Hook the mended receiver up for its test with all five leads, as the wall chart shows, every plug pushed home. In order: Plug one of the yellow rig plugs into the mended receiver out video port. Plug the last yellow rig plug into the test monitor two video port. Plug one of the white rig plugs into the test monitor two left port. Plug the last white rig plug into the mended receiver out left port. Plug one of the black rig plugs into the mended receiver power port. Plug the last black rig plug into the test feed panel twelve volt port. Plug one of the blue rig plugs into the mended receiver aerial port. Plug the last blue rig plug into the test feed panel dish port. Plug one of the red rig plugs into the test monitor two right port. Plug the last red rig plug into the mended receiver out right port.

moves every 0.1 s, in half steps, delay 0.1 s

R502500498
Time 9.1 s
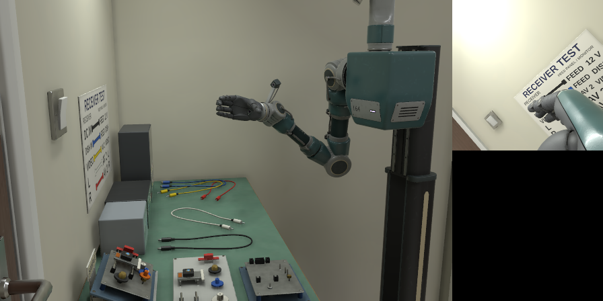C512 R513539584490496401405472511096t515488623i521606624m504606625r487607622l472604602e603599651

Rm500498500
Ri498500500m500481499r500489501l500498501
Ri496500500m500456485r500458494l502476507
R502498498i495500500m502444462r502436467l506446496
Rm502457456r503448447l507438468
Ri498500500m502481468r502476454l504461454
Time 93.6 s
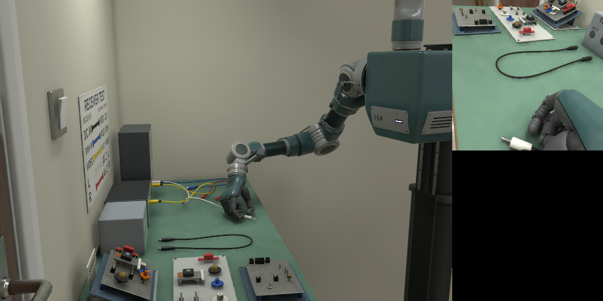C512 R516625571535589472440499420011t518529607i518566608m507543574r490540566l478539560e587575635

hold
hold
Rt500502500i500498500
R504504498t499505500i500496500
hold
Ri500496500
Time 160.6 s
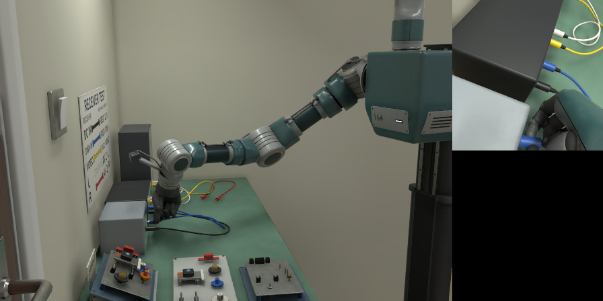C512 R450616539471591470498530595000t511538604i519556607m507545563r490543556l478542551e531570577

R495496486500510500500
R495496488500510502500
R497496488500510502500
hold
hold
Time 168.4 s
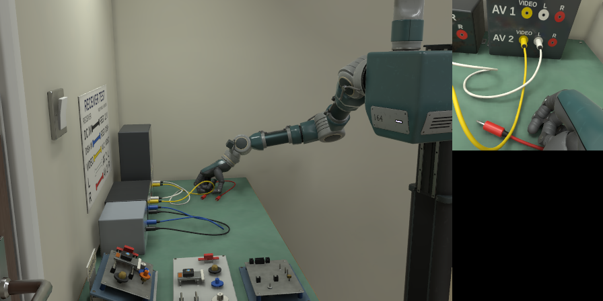C512 R484625635487588455404500528011t517529607i517566608m506544574r490540566l479539560e595566643

hold
hold
R502504498t500499500
R502506498
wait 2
R502502498t500505500i500495500
R502500498
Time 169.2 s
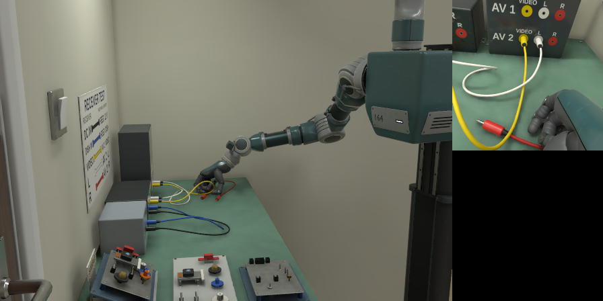C512 R484625635487588455404500528011t517528606i517565608m506544574r490540566l479539560e594566643

hold
Ri501495500
Ri501495500
R504500498t500502500i501495500
R512496505500502500500t500502500i500495500e508494505
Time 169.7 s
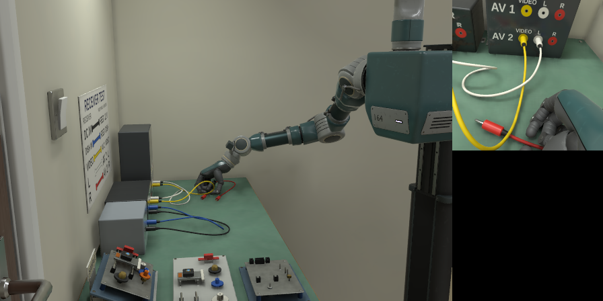C512 R484625635487588455404500528003t518533606i519558608m506544574r490540566l479539560e595566643

R519492512t500503500i500495500e516492505
R526492524498504502500t500503500i500495500e524494504
R529494532498506502500t500503500i501495499
R529498540498508502500t500503500i501495499
R525498544498508502500t500503500i501495499
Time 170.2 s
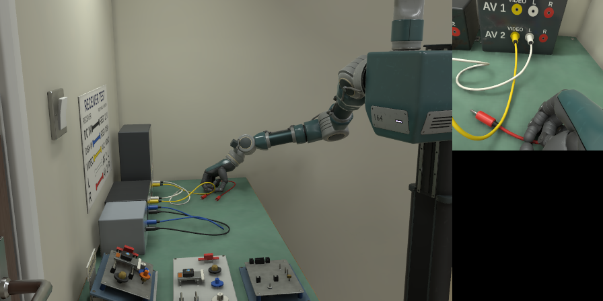C512 R489624640485588454405500531000t518537606i519551608m506544574r490540566l479539560e601565644

R520500546496508500500t500504500
R517500543498508500500t500505500
R513500535498506500500t500503499i500501499
R512502525500506500500t500503498i500499498m500500499l500500499
R507500515m500500498r500500498l500500498
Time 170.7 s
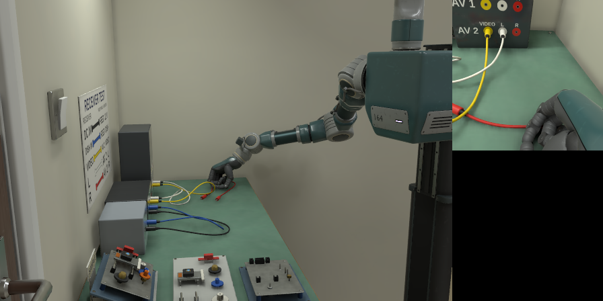C512 R493625651481586453407500537000t517539607i520551608m506544574r490540566l479539560e603565644

Rm500500497r500500497l501500497
Rm500500497
Rm500500497r500500497l500501498
Rm500500497r500501498l500501498
hold
hold
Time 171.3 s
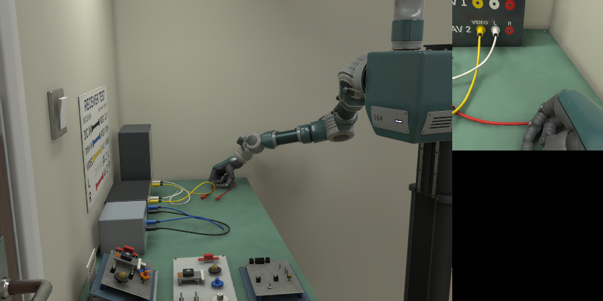C512 R494625652481587454408500538000t517540607i519551608m507544569r491541561l479540555e603565644

R498498496m500500499
Rr499500499
Ri501498499
Rt501501499
Ri500499499
hold
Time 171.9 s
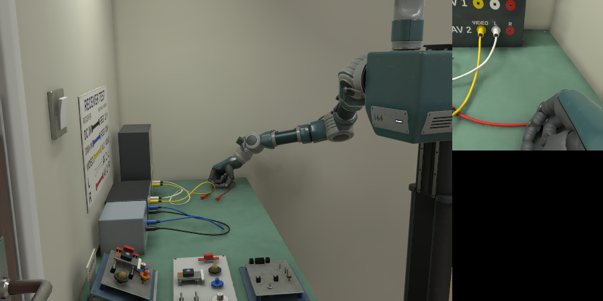C512 R493625652481587454408500538000t517539607i520551608m507544568r490541560l479540555e603565644

R498494494t500500499i500500499r500500501
R495486484t500496499i499506500m500500502r500500502l500500502
R490480473t500490501i499513500m500501503r500501503l500499504
R487478461502502500500t500489501i498514501m500501504r500501503
R482482450504502500500m500500502r500500502
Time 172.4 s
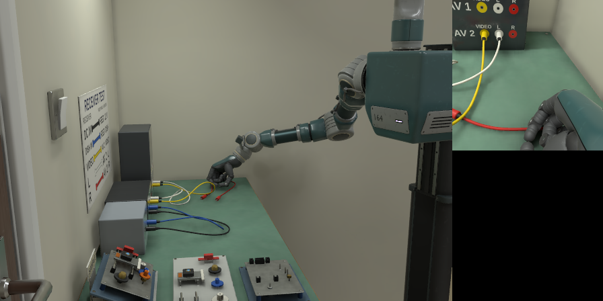C512 R492623650481587454408500538000t518536606i519557607m507544570r490541562l478540557e603564644

R477486442504502498500m500499503r500500502
R473494440r500499501l501500501
R475500442502502500500r500499501
R480508450t500501500i500499500r500499501
R485516461502500500500e480510494
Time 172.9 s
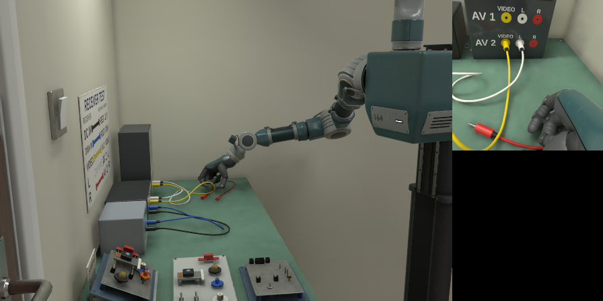C512 R486621637481588456408500539012t518528607i518566608m507544574r490541565l479539560e600563645

R492522475e482508495
R497520488
R500514494
hold
hold
